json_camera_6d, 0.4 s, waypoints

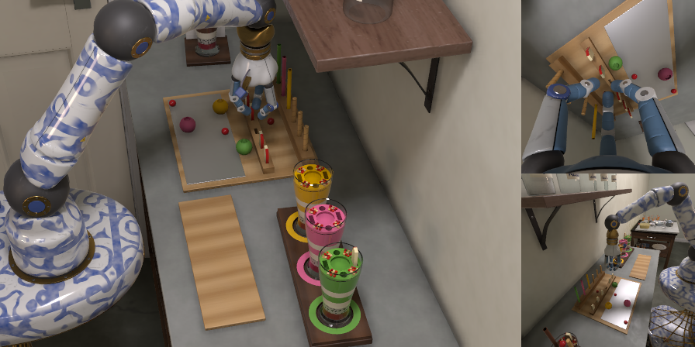R -13 -137 1763, -2 68 73, -68 -55 48, 16, tips 0 -23 147, 12 7 148, -10 6 147. Base. Camera 2053, 0 -74 -67
{"arm": {"position": [-0.013, -0.137, 1.763], "rotation": [-0.730, 0.491, -0.476, -0.684, -0.546, 0.485], "gripper": 0.016, "thumb": [0.000, -0.023, 0.147], "index": [0.012, 0.007, 0.148], "middle": [-0.010, 0.006, 0.147]}, "base": [0.000, 0.000, 0.000]}

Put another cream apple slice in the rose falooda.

{"arm": {"position": [-0.011, -0.130, 1.780], "rotation": [-0.296, 0.657, -0.693, -0.955, -0.226, 0.193], "gripper": 0.015, "thumb": [0.000, -0.022, 0.147], "index": [0.012, 0.006, 0.148], "middle": [-0.010, 0.006, 0.147]}, "base": [0.000, 0.000, 0.000]}
